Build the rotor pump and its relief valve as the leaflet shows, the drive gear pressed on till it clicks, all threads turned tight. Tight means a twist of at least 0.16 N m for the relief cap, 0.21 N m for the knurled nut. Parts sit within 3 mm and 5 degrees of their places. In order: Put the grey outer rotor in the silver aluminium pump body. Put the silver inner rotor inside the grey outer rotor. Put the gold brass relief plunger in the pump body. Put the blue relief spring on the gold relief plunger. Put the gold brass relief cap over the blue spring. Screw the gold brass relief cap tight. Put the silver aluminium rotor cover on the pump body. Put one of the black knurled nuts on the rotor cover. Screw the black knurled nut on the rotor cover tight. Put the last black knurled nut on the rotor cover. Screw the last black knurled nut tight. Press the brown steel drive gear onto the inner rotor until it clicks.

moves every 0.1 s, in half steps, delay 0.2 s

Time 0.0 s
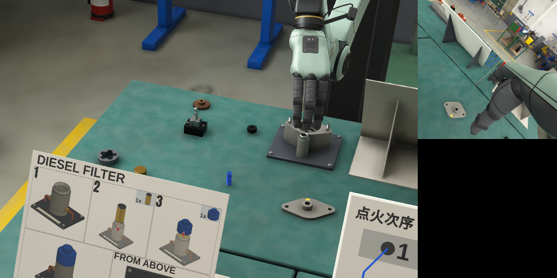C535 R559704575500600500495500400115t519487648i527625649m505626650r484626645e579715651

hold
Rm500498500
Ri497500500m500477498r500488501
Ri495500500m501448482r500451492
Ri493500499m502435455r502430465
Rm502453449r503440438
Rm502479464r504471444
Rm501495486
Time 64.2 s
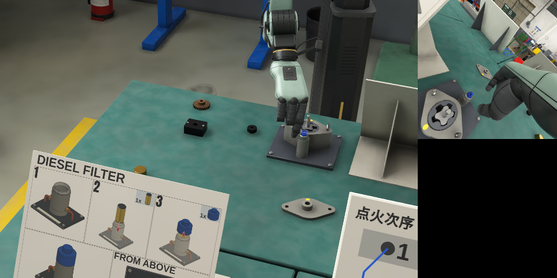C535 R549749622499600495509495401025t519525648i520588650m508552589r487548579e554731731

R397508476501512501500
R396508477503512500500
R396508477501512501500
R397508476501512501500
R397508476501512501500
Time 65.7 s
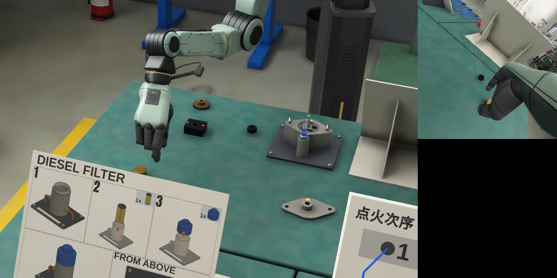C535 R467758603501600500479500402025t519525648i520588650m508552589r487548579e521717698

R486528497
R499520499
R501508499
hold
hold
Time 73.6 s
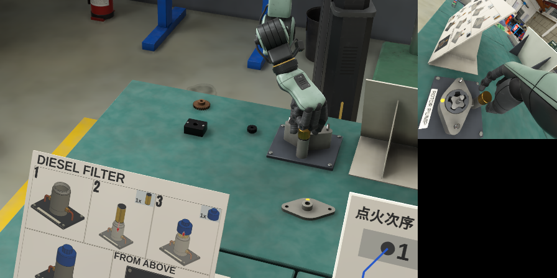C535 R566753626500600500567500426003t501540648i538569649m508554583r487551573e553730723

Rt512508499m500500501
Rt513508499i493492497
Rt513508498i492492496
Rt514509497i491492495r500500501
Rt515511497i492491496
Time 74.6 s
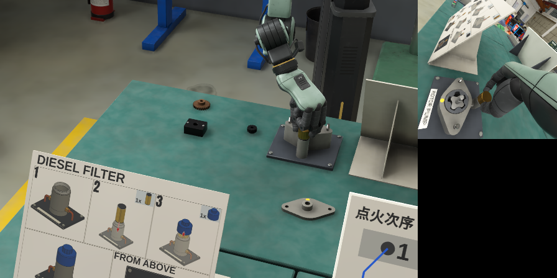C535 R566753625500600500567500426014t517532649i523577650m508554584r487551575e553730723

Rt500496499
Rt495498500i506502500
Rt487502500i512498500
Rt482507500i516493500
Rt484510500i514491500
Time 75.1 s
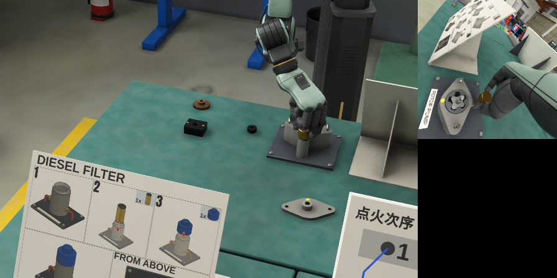C535 R566753626500600500567500426020t517528649i524582650m508554584r487551575e553730723

Rt494510499i507491499
Rt504512499i498489498
Rt511514499i493487497
Rt513509500i493490497
hold
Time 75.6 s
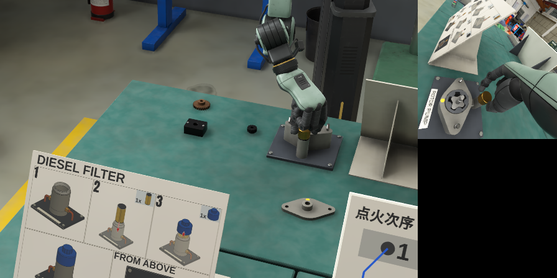C535 R566753626500600500567500426002t502540648i538569649m508554584r487551575e553730723

Rt512508499i493492497
Rt513508498i493492496
Rt514509498i492492496
Rt515510497i492491496
Rt514512497i492490496
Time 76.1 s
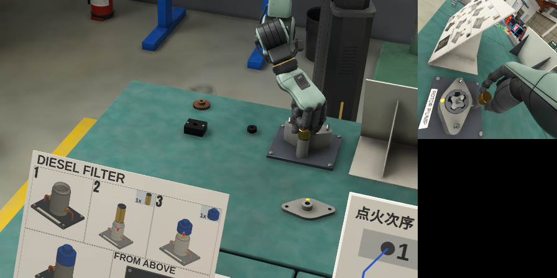C535 R566753626500600500567500426009t507536649i533573650m508554584r487551575e553730723

Rt514513496i494489496
Rt512514496i496488496
Rt505500499i496501500
R500500503t503497499i498504499
Rt501496500i499505500
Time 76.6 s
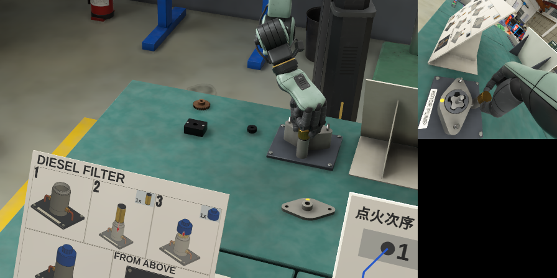C535 R566753625500600500567500426014t518532649i523577650m508554584r487551575e553730723

Rt498497500i503503500
Rt490500500i509500500
Rt483505500i515495500
Rt482509500i516491500
Rt490510500i510491500
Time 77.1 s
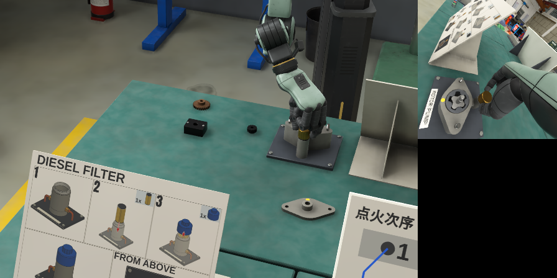C535 R566753626500600500567500426019t510530649i530581650m508554584r487551575e553730723

Rt500511499i501490498
Rt509513499i494487497
Rt511513498i492487496
Rt512508500i494491498
Rt512507499i494492497
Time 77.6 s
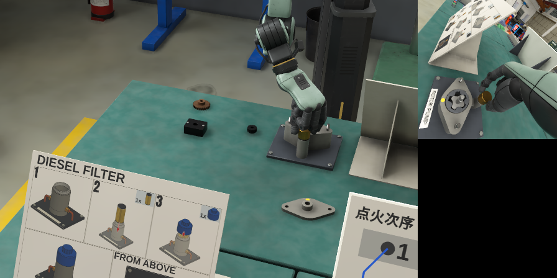C535 R566753626500600500567500426002t502541648i538569650m508554584r487551575e553730723

Rt513508499i493492497
Rt513508498i492492496
Rt514510497i492491495
Rt514511496i492490495
Rt513512496i493489496
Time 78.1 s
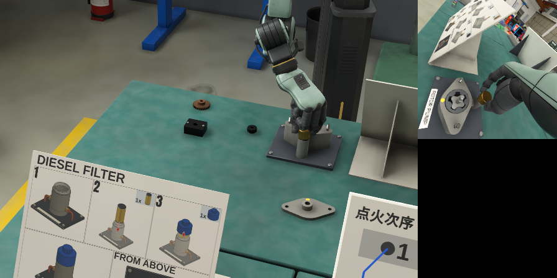C535 R566753626500600500567500426010t509535649i531574650m508554584r487551575e553730723

Rt512514496i494488496
Rt510514496
Rt503499500i498502500
Rt501496500i500505500
Rt498496500i501505500
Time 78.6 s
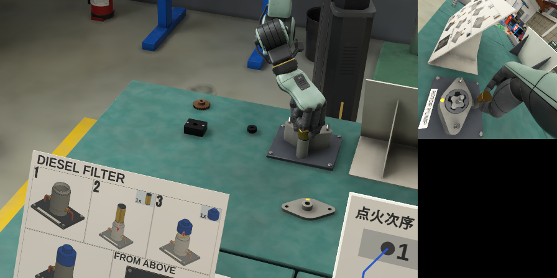C535 R566754626500600500567500426014t520532649i521578650m508554584r487551575e553730723

Rt493498500i507502500
Rt486502500i514497500
Rt482508500i517492500
Rt486510500i513490500
R500500500t495511499i504490499
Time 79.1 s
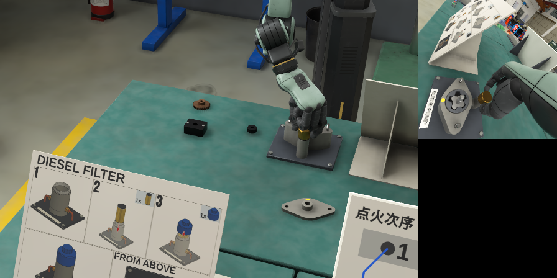C535 R566753626500600500567500426016t506531649i535579650m508554584r487551575e553730723

Rt506512499i496488498
Rt511513498i492486496
Rt513508500i494491497
Ri494492497
Rt513507499i494492496
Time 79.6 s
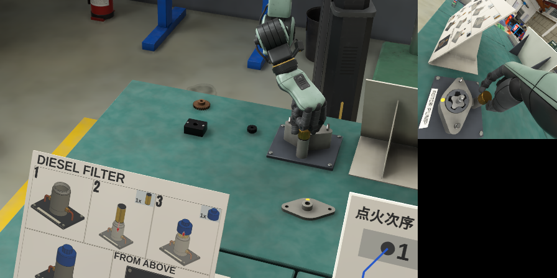C535 R566753626500600500567500426002t502541648i538569650m508554584r487551575e553730723

Rt513508498i492492496
Rt514509497i492492496
Rt515510497i492491496
Rt514512497i492490496
Rt513513496i493488496
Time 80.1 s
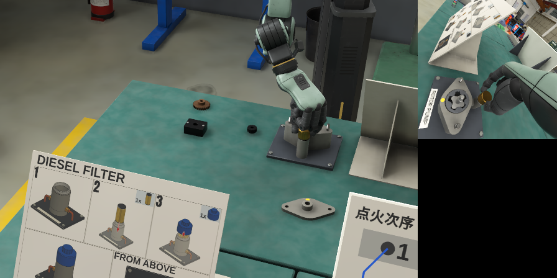C535 R566754626500600500567500426011t510535649i530575650m508554584r487551575e553730723

Rt511514496
Rt504499499i497501500
Rt502497500i499504500
Rt501496500i500505500
Rt496497500i504503500
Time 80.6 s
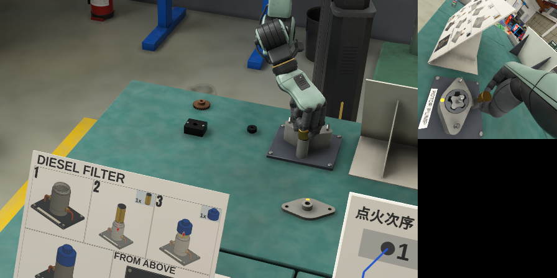C535 R566754626500600500567500426016t519531649i521579650m508554584r487551575e553730723

Rt489500500i511499500
Rt482506500i516494500
Rt483510500i515491500
R500500500t491510499i508490499
Rt502512499i499489498
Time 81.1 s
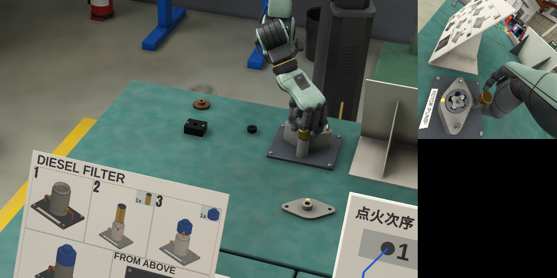C535 R566753626500600500567500426013t502533649i537577650m508554584r487551575e553730723

Rt510513499i493487497
Rt511513499i492487497
Rt512508500i494491498
Rt513508499i495492496
Rt514508499i494492496
